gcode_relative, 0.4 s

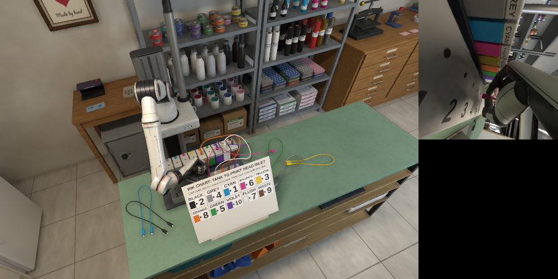R 565 106 926, 30 79 -53, -92 38 4, 0, tips 21 53 155, 26 80 159, 9 64 88, -14 61 79, -31 60 72. Base. Camera 1255 -85 1960, -66 20 -73, 36 93 -7

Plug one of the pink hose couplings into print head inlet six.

G91 G1 X0.7 Y-0.4 Z7.5
M100 (thumb) -7.8 -27.2 15.0
M100 (index) -6.2 27.4 18.1
